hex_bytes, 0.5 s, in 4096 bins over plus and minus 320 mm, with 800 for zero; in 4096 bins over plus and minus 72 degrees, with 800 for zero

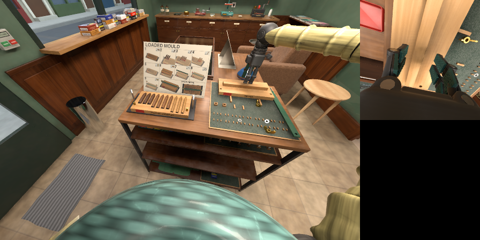R 424 386 700, 0 100 -1, -20 -1 -98, 64. Camera 493, 0 74 67, 100 0 0

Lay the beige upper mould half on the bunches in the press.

8107F08007FF8007F46DB
